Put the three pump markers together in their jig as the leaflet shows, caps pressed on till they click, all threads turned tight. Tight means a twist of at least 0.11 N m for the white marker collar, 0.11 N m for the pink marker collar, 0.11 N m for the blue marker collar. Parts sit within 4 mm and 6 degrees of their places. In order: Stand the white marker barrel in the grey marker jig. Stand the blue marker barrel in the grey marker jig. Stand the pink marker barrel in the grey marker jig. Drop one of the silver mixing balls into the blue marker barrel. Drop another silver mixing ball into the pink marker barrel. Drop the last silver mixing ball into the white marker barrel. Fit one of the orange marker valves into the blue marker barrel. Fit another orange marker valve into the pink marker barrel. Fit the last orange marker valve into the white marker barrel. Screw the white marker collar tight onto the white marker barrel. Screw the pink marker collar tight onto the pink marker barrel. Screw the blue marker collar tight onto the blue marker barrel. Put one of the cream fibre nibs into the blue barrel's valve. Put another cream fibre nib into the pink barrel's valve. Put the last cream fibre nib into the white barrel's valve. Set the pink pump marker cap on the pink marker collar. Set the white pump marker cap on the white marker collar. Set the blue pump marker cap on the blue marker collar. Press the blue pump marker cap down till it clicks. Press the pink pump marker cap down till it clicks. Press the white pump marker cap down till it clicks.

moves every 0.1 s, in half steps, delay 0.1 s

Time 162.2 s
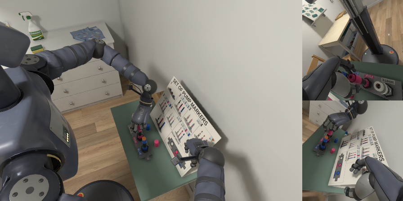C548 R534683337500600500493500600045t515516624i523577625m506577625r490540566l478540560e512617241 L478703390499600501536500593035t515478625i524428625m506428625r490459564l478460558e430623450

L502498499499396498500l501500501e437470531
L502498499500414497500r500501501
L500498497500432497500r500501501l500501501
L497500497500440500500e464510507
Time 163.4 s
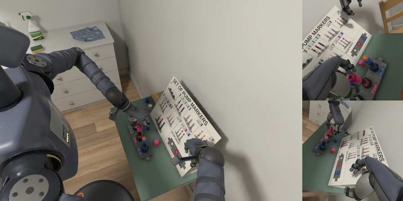C548 R534683337500600500493500600045t515516624i523577625m506577625r490540566l478540560e512617241 L479703391499600500400499508035t515478625i524428625m506428625r490460566l478461560e402640453

L500500500502410499500
L500500497503432500500
L500500497501462502500
hold
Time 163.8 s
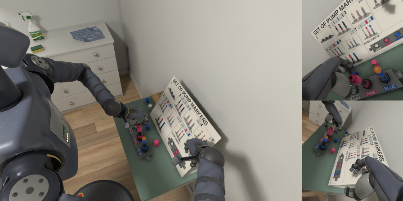C548 R534683337500600500493500600045t515516624i523577625m506577625r490540566l478540560e512617241 L479703391500600500417500444035t515478625i524428625m506428625r490460566l478461560e408655441

hold
hold
Lt500495500i500504500m500505500
Lt500494500
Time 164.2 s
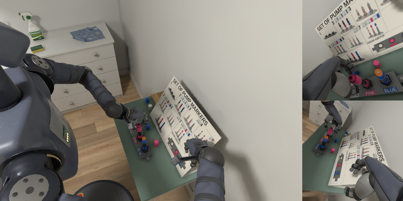C548 R534683337500600500493500600045t515516624i523577625m506577625r490540566l478540560e512617241 L479703391500600500420500440035t515478625i524428625m506428625r490460566l478461560e409657440

Li500505500m500505500
Lt500495500i500505500m500505500
Lt500495500i500505500m500505500
Li500505500m500506500
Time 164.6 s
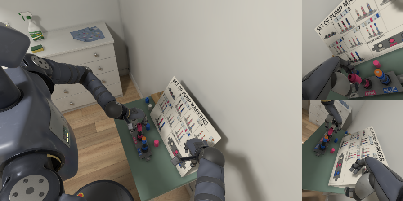C548 R534683337500600500493500600045t515516624i523577625m506577625r490540566l478540560e512617241 L479703391500600500420500440023t515472625i524434625m506434626r490460566l478461560e409657440

Lt500501499i500505500m500500499
Lt500494498i499501499m500503498
Lt501484495i499504498m500506497r500500498l501499498
Lt502478494i498507498m500509497r500500497
